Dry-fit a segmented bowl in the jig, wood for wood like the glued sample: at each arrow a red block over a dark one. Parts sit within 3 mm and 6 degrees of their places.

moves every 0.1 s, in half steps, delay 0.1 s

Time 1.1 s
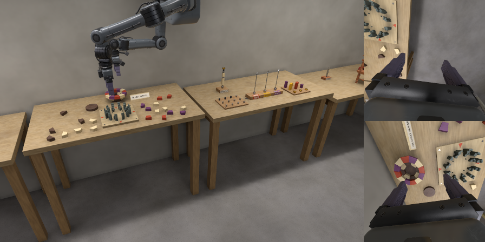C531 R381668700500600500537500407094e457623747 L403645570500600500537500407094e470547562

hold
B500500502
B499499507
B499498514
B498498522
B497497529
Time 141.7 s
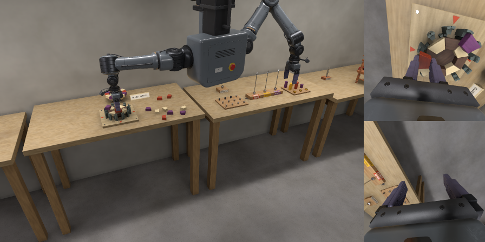C531 R687672662500600500521500402094e642549694 L391709631500600500463500593029e409608568

L502520502
L502516500
L500510500
hold
hold
L500504500500500500510
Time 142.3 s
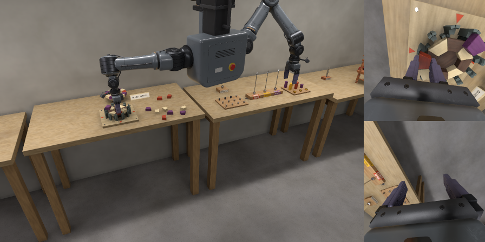C531 R687672662500600500521500402094e642549694 L391712632500600500463500593029e408608569

L500504500500500500506
hold
hold
hold
hold
hold
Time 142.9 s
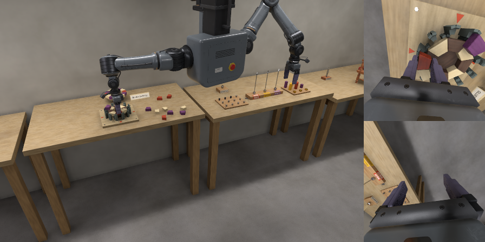C531 R687672662500600500521500402094e642549694 L391713632500600500463500593035e408609570

hold
L500486500
L504472502500500500511
L528472511500498500500
L557480521500496500500
L583490530500494500500
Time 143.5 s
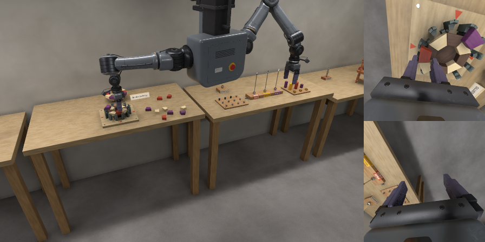C531 R687672662500600500521500402094e642549694 L397707634500600500462500592046e409608569

L595498534500492500500e493494526
L599500534500492500500e494494538
L600500536500494500500e494498548
L598502536500494498500e494500554
L598500536500492498500e495502564
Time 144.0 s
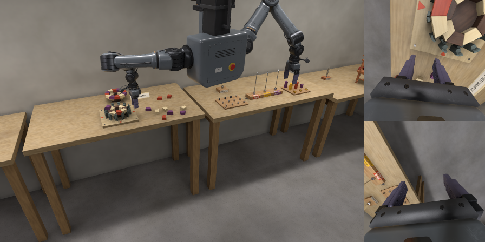C531 R687672662500600500521500402094e642549694 L425707644500600500456500590046e407607580

L599500534500492500500e499504574
L600500536500492500500e500504580
L598502536500492498500e508506588
L598504536500492498500e516506597
L598504536500492500500
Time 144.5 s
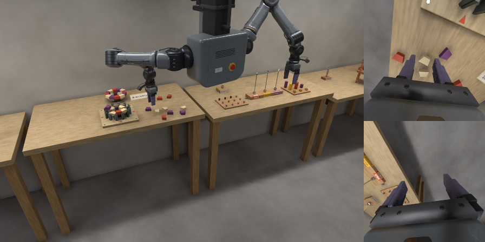C531 R687672662500600500521500402094e642549694 L449707653500600500450500586046e408608598

L598504536500494500500
L599508534500494498500
L599510534500492498500e549506604
L599512534500492500500e561490611
L597516536500492500500e564502599
